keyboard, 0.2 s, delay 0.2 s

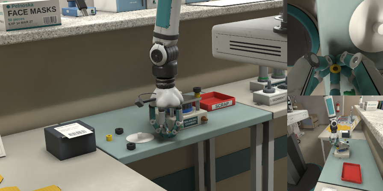R 47 508 1408, 0 100 0, 38 0 93, 14, tips 0 -13 147, 13 -4 147, 9 13 147, -9 13 147, -14 -5 146. Base. Camera 532, -2 26 96, 100 6 0

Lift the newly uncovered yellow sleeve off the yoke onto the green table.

> d1 f1 s1 x13
